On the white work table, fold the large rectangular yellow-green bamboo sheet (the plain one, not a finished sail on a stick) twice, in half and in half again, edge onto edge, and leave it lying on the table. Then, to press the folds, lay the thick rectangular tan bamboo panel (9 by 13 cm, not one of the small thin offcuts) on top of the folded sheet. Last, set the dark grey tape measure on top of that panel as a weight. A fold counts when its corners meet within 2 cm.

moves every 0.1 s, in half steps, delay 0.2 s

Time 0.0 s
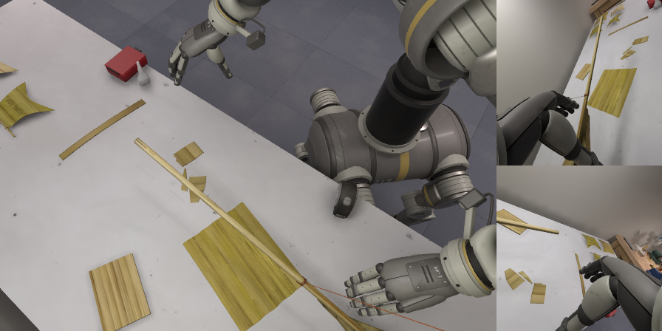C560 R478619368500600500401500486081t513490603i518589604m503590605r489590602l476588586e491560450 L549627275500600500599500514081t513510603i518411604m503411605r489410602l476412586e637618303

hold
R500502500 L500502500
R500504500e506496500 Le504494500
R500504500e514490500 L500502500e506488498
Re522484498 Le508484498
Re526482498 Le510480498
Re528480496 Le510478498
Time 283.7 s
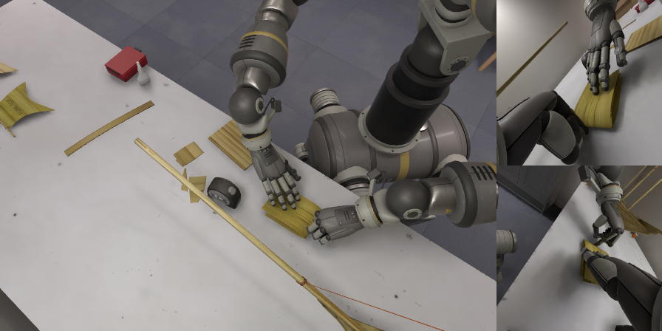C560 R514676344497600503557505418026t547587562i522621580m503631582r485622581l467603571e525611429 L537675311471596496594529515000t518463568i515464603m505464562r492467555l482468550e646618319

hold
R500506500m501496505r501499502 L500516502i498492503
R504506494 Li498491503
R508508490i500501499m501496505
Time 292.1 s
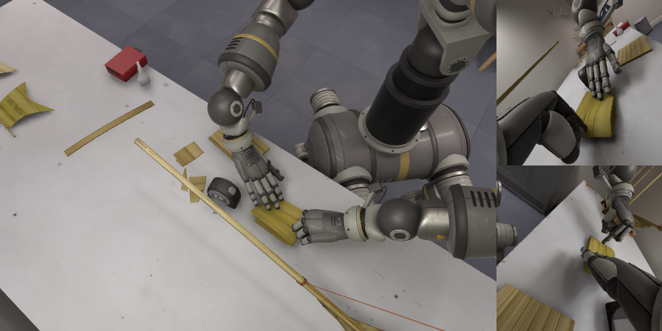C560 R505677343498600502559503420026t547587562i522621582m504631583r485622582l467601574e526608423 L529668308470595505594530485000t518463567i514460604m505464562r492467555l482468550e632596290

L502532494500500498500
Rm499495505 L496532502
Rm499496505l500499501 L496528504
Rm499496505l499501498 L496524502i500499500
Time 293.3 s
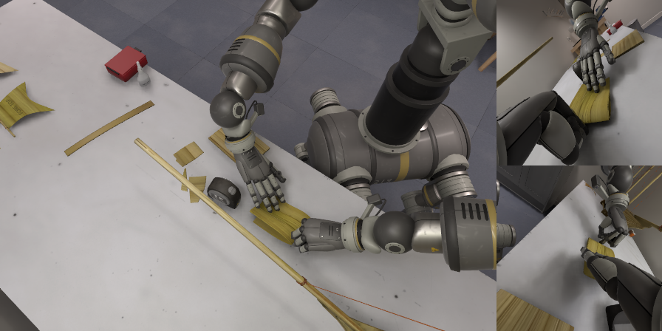C560 R506677342498600501559502419023t547587562i522621582m502625590r485621582l467601574e527608421 L529675307471596505594529484000t518463568i515465603m505464562r492467555l482468550e628599290

R516516484m501503496 Li499492503
R518518484m501504496 Li498491503
R520522482m501506494r499501499
Rm502509493 Li498490503
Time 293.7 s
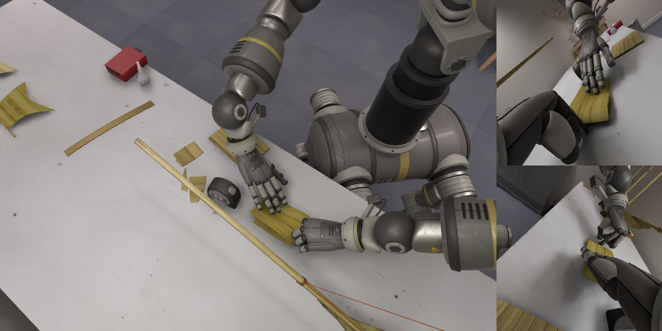C560 R507678340499600499558499419022t547587562i522621582m503622591r486622582l467601574e528609421 L529675307471596505594529484000t518463567i515464603m505464562r492467555l482468550e628598290

R518520484m502510491
Rm502510490
Rm502510489r500500499 Li498488504
Rm503511488 Li498487504
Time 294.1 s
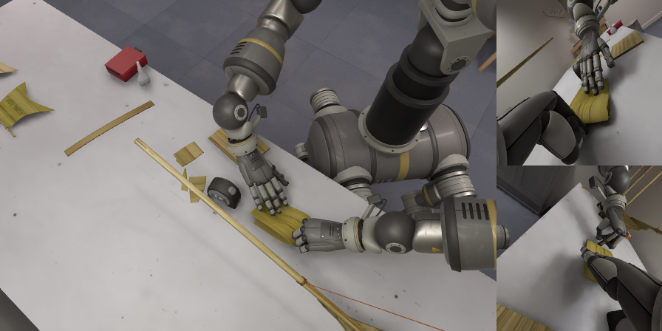C560 R508678340500600497558498418022t547587562i522621582m503623591r485623581l467601574e529609421 L529675307471596505594529484000t518464568i515463603m505464562r492467555l482468550e628598290

R520518484m503512488 Li498486504
R524516482514498504500m503512487 Li498487504
R528516480514500504500m503512486r500501498l500499500 Li498486504
R530518480512500504500m504512485 Li497485504
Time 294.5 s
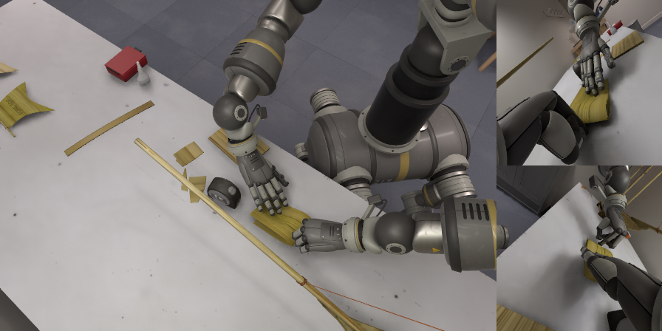C560 R508678340500600497557498418023t547587562i522621582m502625590r485621583l467602574e529610421 L529675307471596505594530484000t518463567i515464603m505464562r492467555l482468550e628598290

R532518480512500504500m504512484l500502497
R534516478514500504500m505513483e506494480 Li497484504
Rm507513482r500502498e506490474 Li497482505
R526516480m509514481 Li497482505
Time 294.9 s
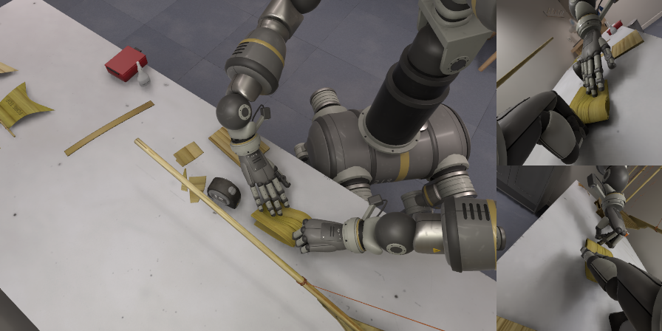C560 R510678340500600497553498415023t547587562i522621582m500625590r485620584l467601575e528611424 L530675307471596505594529484000t518463567i515464603m505464562r492467555l482468550e628598290

R524516480512494504500m510513481l499502497 Li497481505
Rm511513481r500502498
Rm512513480
R528512478514492504500m513512480 Li497480505
